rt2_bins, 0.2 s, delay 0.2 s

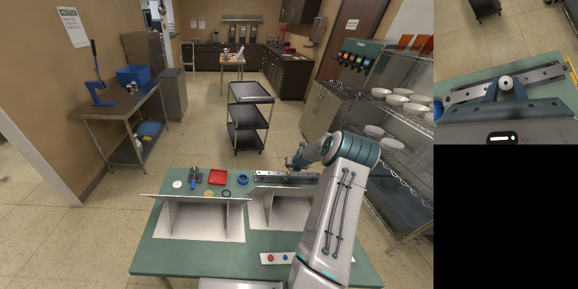R 718 -239 108, 52 -8 -85, -17 -99 -1, 31. Base. Camera 10 155 795, 79 4 -61, 5 -100 0

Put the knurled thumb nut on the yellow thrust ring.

0 128 129 126 128 128 128 255 128 128 128
